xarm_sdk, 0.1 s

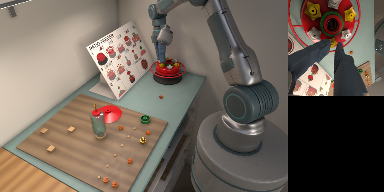R 493 -326 129, -22 17 -96, -74 62 28, 14. Base. Camera 64 645 694, 39 -69 -61, -88 -48 -1
arm.set_servo_cartesian([492.6, -326.3, 128.9, 163.7, -0.6, -129.7])
arm.set_gripper_position(129)
base.move(0.0, 0.0, 0.0)

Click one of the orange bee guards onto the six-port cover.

arm.set_servo_cartesian([489.6, -319.8, 131.3, 163.6, -0.6, -130.2])
arm.set_gripper_position(271)
base.move(0.1, 0.0, 0.0)
